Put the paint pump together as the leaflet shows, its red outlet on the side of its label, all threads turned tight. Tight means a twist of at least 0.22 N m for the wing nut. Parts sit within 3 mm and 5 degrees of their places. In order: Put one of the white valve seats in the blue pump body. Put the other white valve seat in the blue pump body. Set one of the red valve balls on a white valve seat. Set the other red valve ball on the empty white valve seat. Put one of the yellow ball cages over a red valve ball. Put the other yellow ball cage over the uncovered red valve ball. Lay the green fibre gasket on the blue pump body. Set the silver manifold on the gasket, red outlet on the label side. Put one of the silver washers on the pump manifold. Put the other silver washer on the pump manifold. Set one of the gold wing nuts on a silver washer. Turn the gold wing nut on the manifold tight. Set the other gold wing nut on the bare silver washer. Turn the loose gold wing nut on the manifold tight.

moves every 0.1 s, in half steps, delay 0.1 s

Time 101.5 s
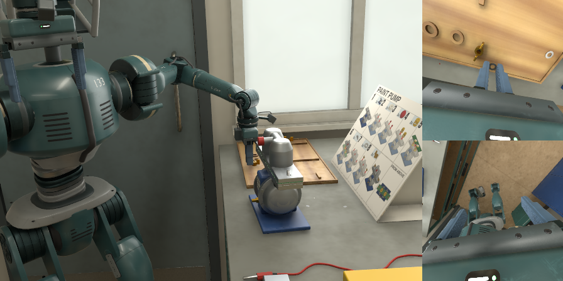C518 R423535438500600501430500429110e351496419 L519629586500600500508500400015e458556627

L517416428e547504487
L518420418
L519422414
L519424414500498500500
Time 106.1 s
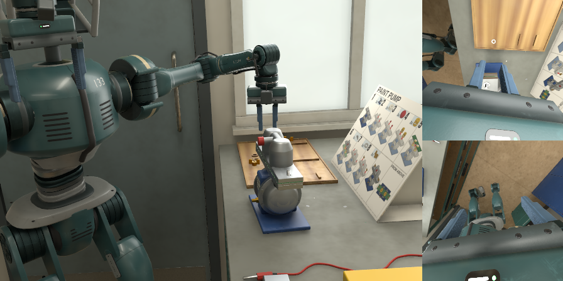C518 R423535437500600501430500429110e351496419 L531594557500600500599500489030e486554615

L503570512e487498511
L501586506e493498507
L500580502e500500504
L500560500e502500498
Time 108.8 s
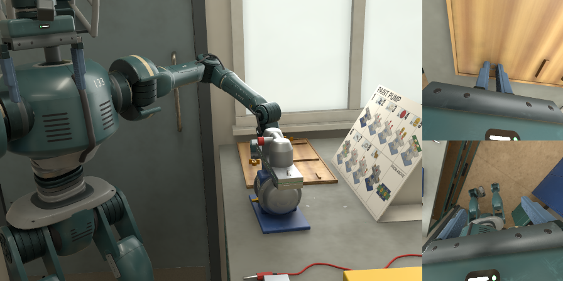C518 R423535437500600501430500429110e351496419 L532636559500600500600500494014e488554614

hold
hold
hold
L500476500
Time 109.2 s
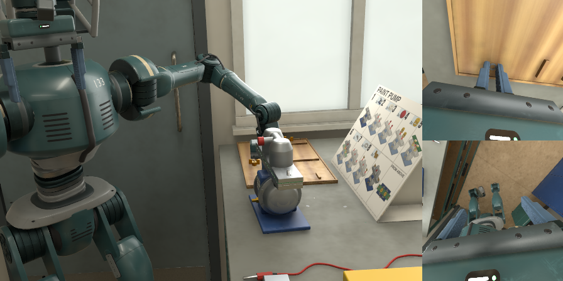C518 R423535437500600501430500429110e351496419 L532636559500600500600500494014e488554614

L500446500e485504514
L500414500e479506514
L500394500
L500384500
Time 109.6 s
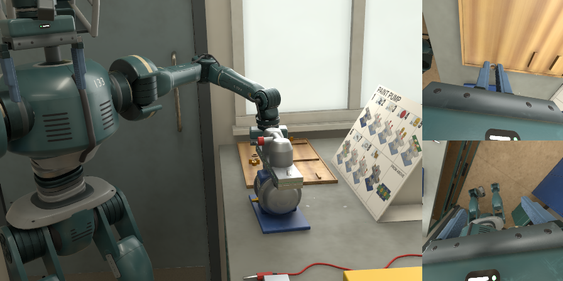C518 R423534438500600501430500429110e351496419 L532622559500600500600500494014e484554616

L498382498
L499382490
L500384478500502502500
L502398456500518502500
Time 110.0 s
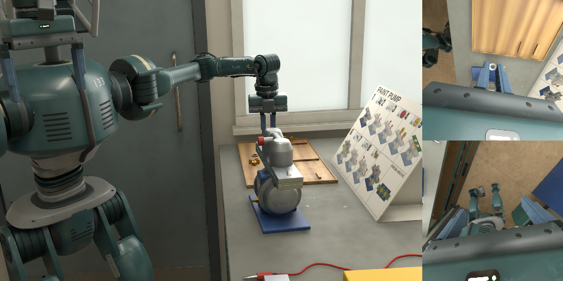C518 R423535438500600501430500429110e351496419 L532597558500600500600500494014e484554616

L503416431500536500500
L503440409502552500500
L503456393500560500500
L503468385500562500500
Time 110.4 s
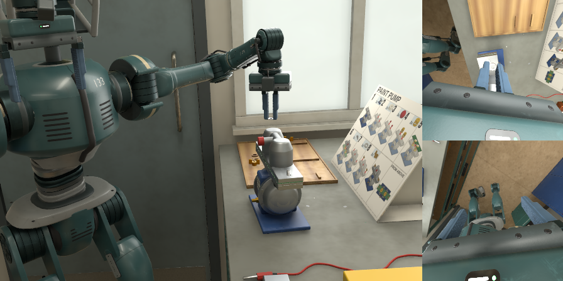C518 R423535438500600501430500429110e351496419 L532582545500600500596500471014e496553606

L502472383500562498500e561482409
L502476381500560498500e555478404
L504474381498560500500e546474399
L504476383498560500500e536466398
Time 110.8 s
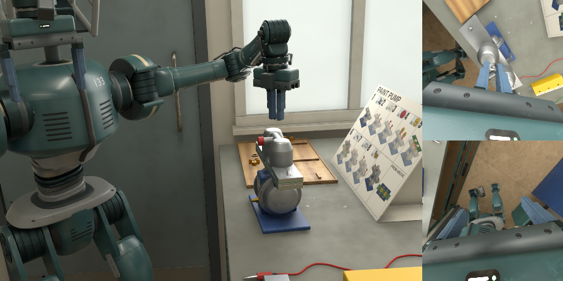C518 R423535438500600501430500429110e351496419 L533574517500600500568500427014e511549586

L502476383498560500500e524456401
L501486387500562498500e515454406
L504500395498562498500e507464413
L504528417498548498500e505488431
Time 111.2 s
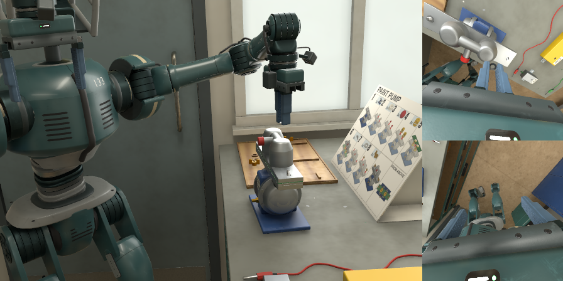C518 R423534438500600501430500429110e351496419 L533570492500600500528500404014e517540564

L504556439498528500500
L503568466500512500500
L501564486
L500546498
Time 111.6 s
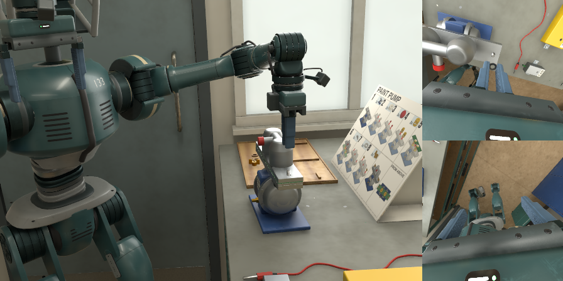C518 R423535437500600501430500429110e351496419 L534582481500600500509500400014e518541552

L500530502
L500514500
hold
hold
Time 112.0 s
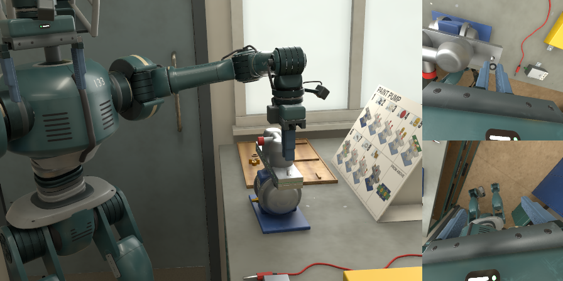C518 R423535437500600501430500429110e351496419 L534587480500600500510500400014e518544553

hold
L500520502
L500540500
L500542500
L500530500
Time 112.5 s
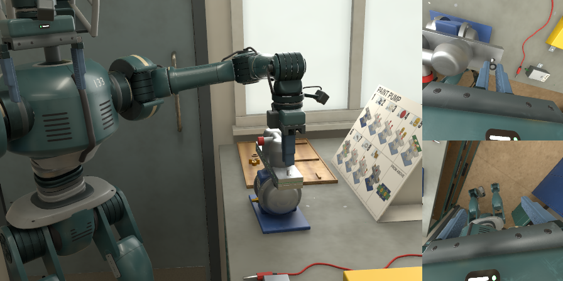C518 R423535438500600501430500429110e351496419 L534591480500600500510500400014e518546553

L500514500
hold
hold
L500508500
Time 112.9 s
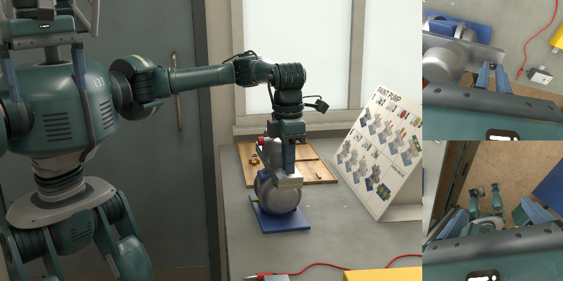C518 R423535438500600501430500429110e351496419 L534595480500600500510500400014e519547554

L500514500500500500511
L500512500
hold
hold
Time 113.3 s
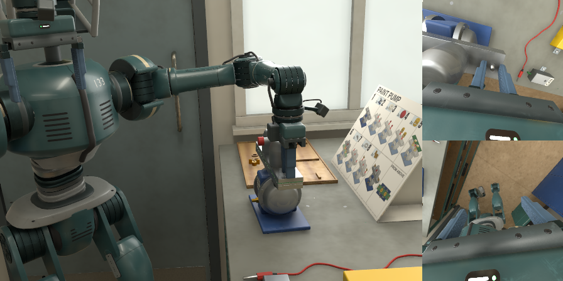C518 R423535438500600501430500429110e351496419 L534598480500600500510500400025e519548554

L500494500
L500472500
L498446504500500500505
L496420520
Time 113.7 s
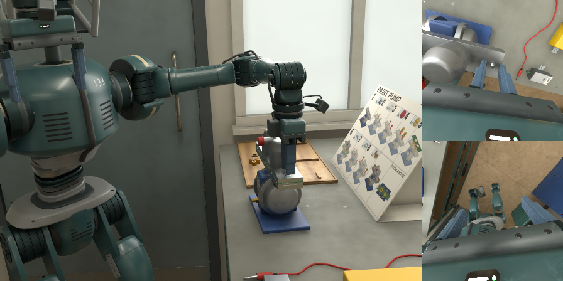C518 R423535437500600501430500429110e351496419 L534594481500600500510500400025e519547554

L496410543500502500500
L493426573500508500500
L492454601500514502500
L491478615500514502500e478504605
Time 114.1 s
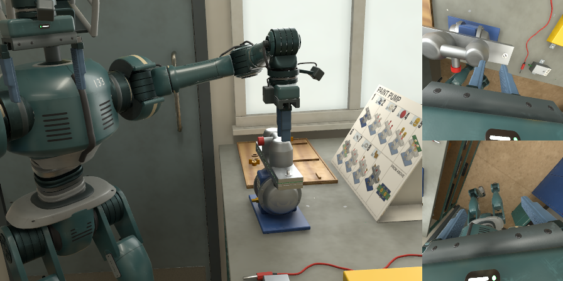C518 R423535437500600501430500429110e351496419 L533577492500600500506500400030e517542561

L490496620500514500500
L488502622502514500500
L488504622502512500500
L490504622502512502500
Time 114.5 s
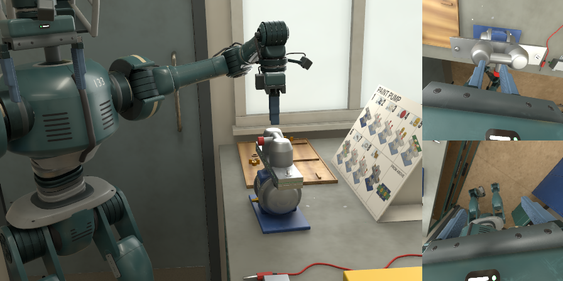C518 R423535438500600501430500429110e351496419 L530575518500600500495500400030e511545584

L490504618500514502500
L490502601500512500500
L492502583502508500500
L495502573502508500500
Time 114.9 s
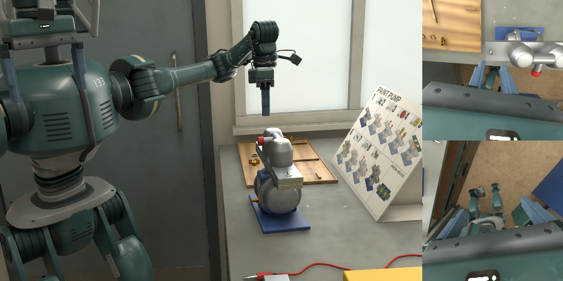C518 R423534438500600501430500429110e351496419 L528576542500600499487499401030e500552602

Re502500500 L494504585500510500500e443510552
Re502500500 L491502607500510500500e422498564
Re502500500 L488502620500512502500e408484565
L488502620500512500500e401468556
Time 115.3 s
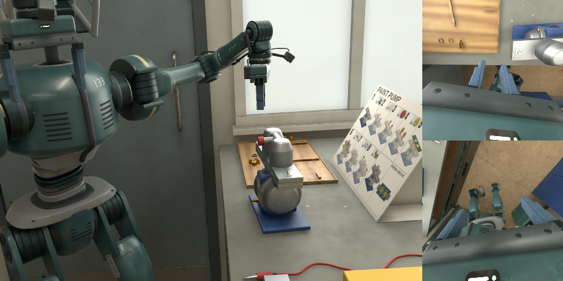C518 R423535438500600501430500429110e351496419 L526577562500600500480500402030e487554614

L490514618502514500500e394454549
L491528613502516500500e391438537
L491554595500512500500e408442521
L493582573500506498500
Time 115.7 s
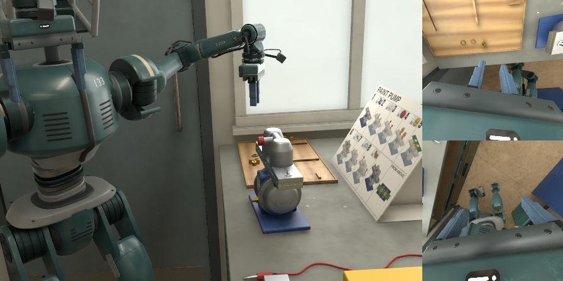C518 R423535438500600501430500429110e351496419 L524580585500600500471500404030e464545625

L498604544
L500616518
L500620504
L500616498e514520501
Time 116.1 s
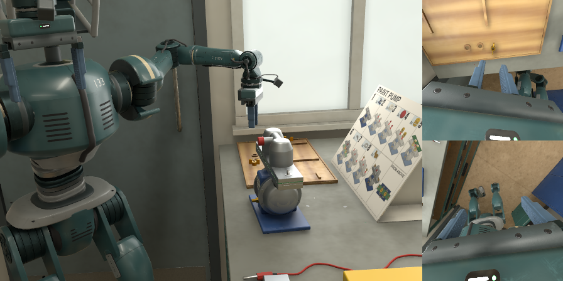C518 R423535438500600501430500429110e351496419 L523604595500600500468500405030e455542627

L500598498
L500576500
L500546500
hold
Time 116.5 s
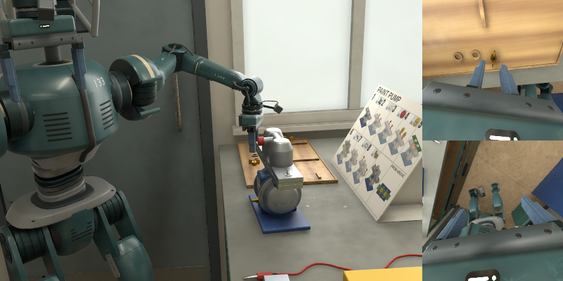C518 R423535438500600501430500429110e351496419 L523623595500600500468500405030e459545626

L500502500
hold
hold
L498510500500492502500
L498526498500478502500
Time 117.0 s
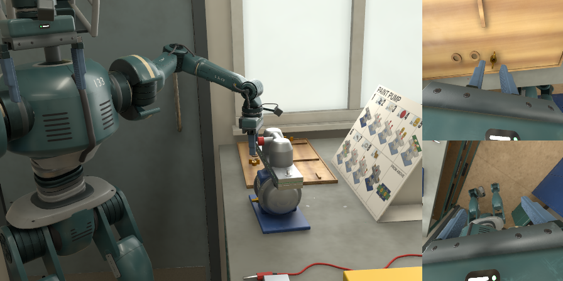C518 R423535438500600501430500429110e351496419 L523625595500600500468500405030e459545626

L498538498500478500500
L500542500
L500538500e510514499
L500532498e508510499
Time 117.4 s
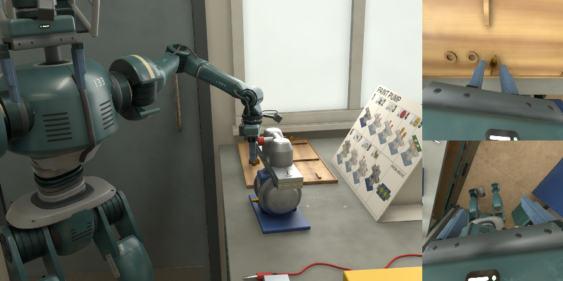C518 R423535438500600501430500429110e351496419 L523632595500600500480500402030e462546626

L500520500
hold
hold
L500504500
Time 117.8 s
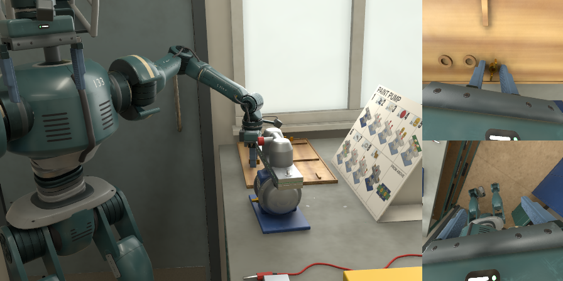C518 R423535437500600501430500429110e351496419 L523636595500600500479500402030e463547625

L500502500500500500479
hold
hold
hold
hold
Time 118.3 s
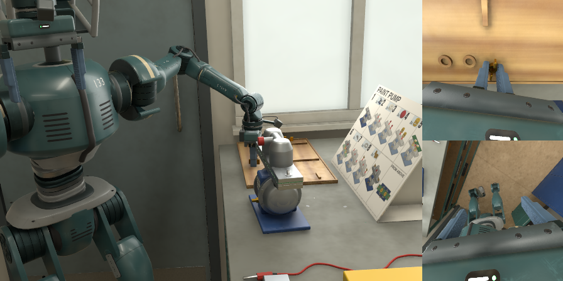C518 R423535437500600501430500429110e351496419 L523636595500600500479500402016e463547625

hold
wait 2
L500480498
L499458490500498500500
L503442466500494500500
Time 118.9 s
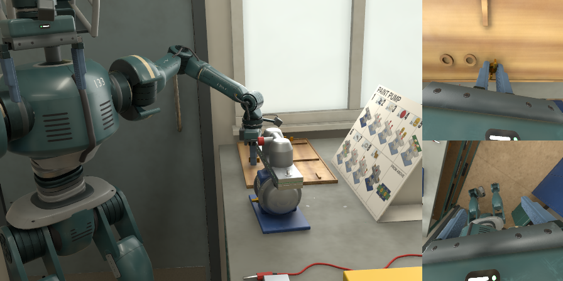C518 R423535438500600501430500429110e351496419 L523633595500600500480500402015e463546626

L506438441500490500500e512502497
L509434425500490500500e523506494
L508430419500488500500e535506488
L508430417500488502500e541508488
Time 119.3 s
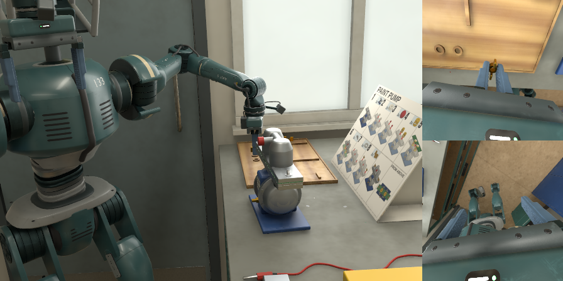C518 R423534438500600501430500429110e351496419 L524619582501600500486500401015e464546625

L508430417498488502500
L510430417498488500500
L510430419500486500500
L508428419500486500500
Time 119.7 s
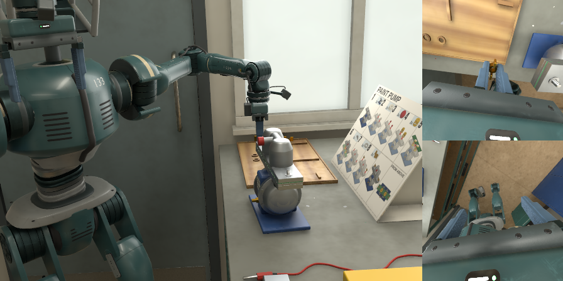C518 R423535438500600501430500429110e351496419 L526604564500600500496500400015e475548621

L508430419500488500500
L508434423500488500500
L507442431500490500500
L505460449500492500500
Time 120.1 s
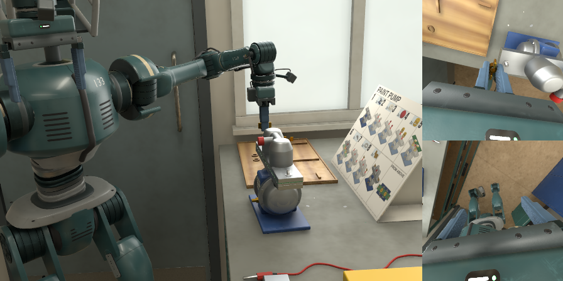C518 R423535437500600501430500429110e351496419 L528589547500600500506500400015e490551612

L503478466
L502498484500498500500
L502514496
L500514500
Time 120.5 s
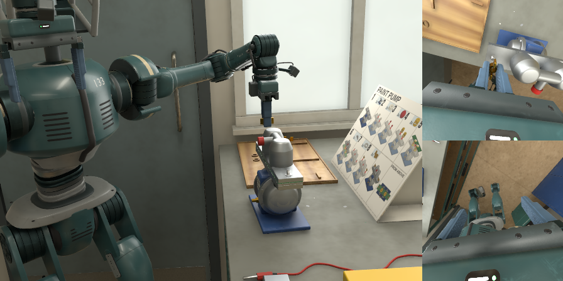C518 R423535437500600501430500429110e351496419 L529585540500600501509501400015e497552605

hold
hold
L500522500
L498542500498500500500
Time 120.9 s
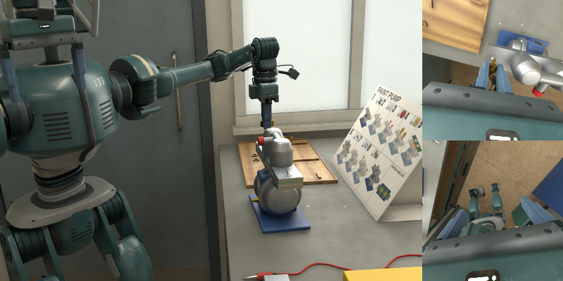C518 R423535437500600501430500429110e351496419 L529587540500600500509500400015e497552605

L498542500
L500528500
L500516500
hold
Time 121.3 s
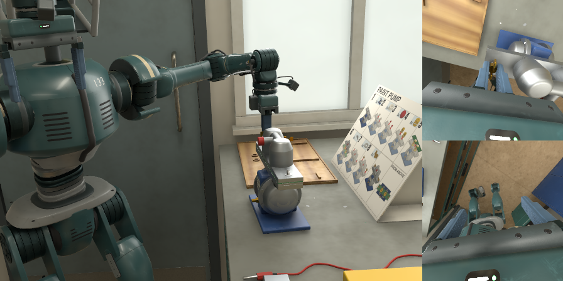C518 R423535438500600501430500429110e351496419 L528595540500600500509499400015e495552607

hold
hold
L502504500
L502508500
L502508500
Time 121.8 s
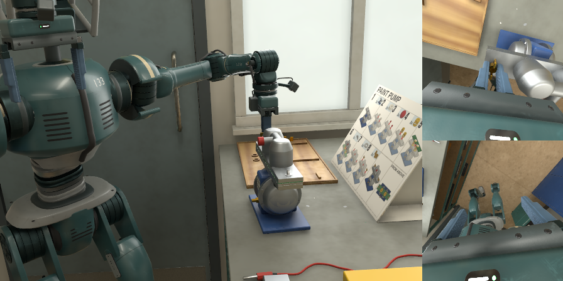C518 R423535437500600501430500429110e351496419 L528595540500600500509500400015e495552607

L502504500500500500527
hold
hold
hold
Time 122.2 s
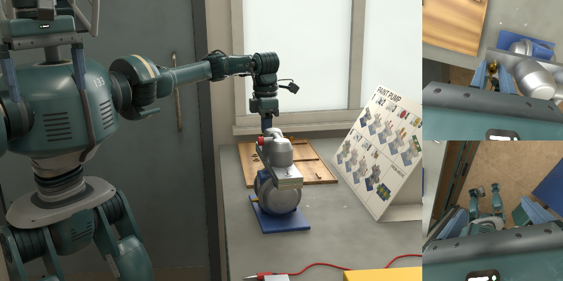C518 R423535438500600501430500429110e351496419 L528596540500600500509500400026e495552607

hold
hold
L500498502
L499484510
L494472519
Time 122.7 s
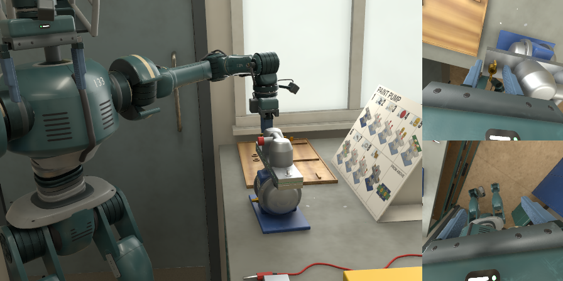C518 R423535437500600501430500429110e351496419 L528596540500600500508500400042e495552607

L480480518
L469494513
L472500519e478502520
L483500528e472502523
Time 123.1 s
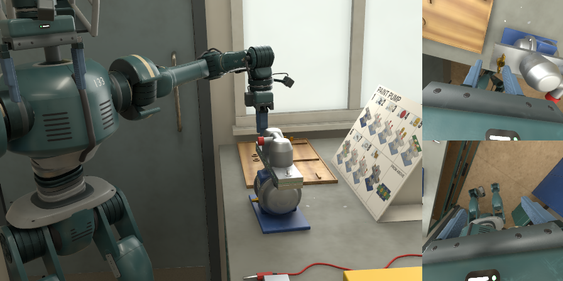C518 R423535438500600501430500429110e351496419 L525593544500600500509500400042e492551610

L501500532
L519502532
L534502523
L543502510
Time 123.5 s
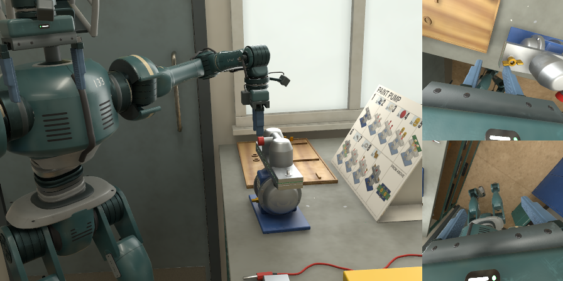C518 R423535437500600501430500429110e351496419 L523592549500600499508499400042e487550614

L542500494
L534500478
L517500470
L499500466
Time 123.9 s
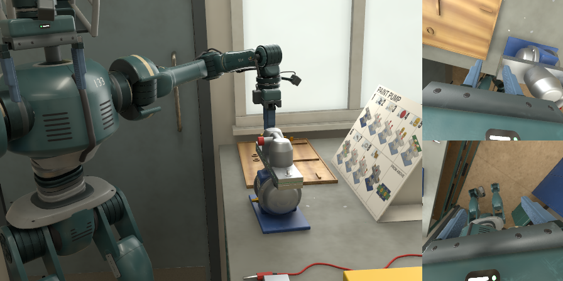C518 R423535438500600501430500429110e351496419 L532593549500600500508500400042e491551611

L481500470
L470500477
L475500486
hold
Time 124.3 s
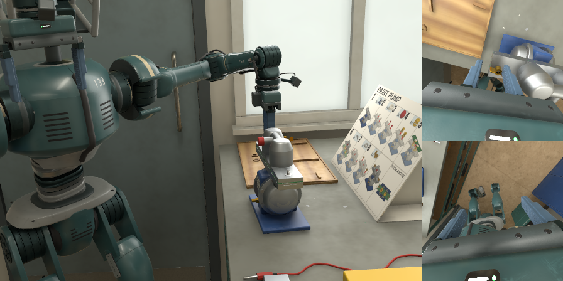C518 R423535438500600501430500429110e351496419 L530593544500600500509500400042e494552608

hold
hold
L482500506
L467500509
